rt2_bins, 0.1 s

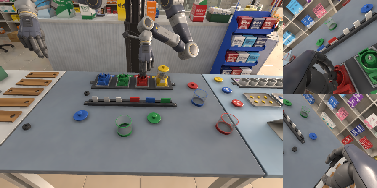R 415 -389 202, 0 0 -100, 94 33 0, 27, tips 15 26 125, 24 68 126, 6 67 125, -10 40 66, -21 39 60. L 356 49 78, 1 -1 -100, -100 -5 -1, 26, tips 15 -26 124, 24 -68 125, 6 -67 125, -10 -40 66, -22 -40 59. Base. Camera 982 36 445, -77 1 -64, 0 100 2

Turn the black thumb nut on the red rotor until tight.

0 128 128 128 128 128 128 184 128 128 128 128 128 128 128 128 128 128 128 128 128 128 128 128 128 128 128 128 128 204 128 127 128 128 129 128 128 129 128 128 128 128 128 128 128 128 128 128
